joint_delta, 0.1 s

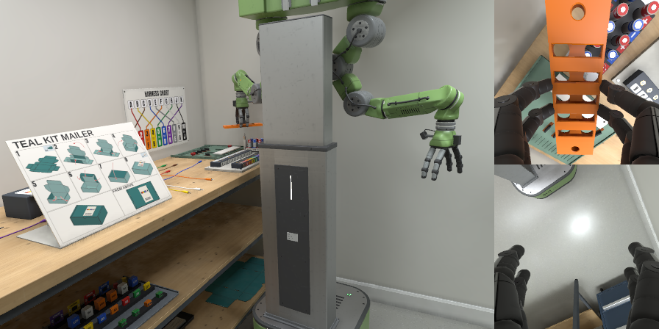R joints 98 -44 66 77 137 123 67, 40 -479 37, 0 0 -100, 89 -46 0, 126, tips 18 -74 147, 18 74 147, -18 74 147, -18 -74 147. L joints 54 -13 75 50 58 -145 50, 332 541 156, 0 1 -100, -69 -72 -1, 53, tips 18 34 146, 18 -35 146, -18 -35 146, -18 34 146. Torso joints 814. Base. Camera -1335 -569 370, 82 54 -22, 54 -84 -5

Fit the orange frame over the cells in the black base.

R500499502490508487508500 L439474505530533465446485t500471490i500543483m500544482r500459484 T504 B500500500
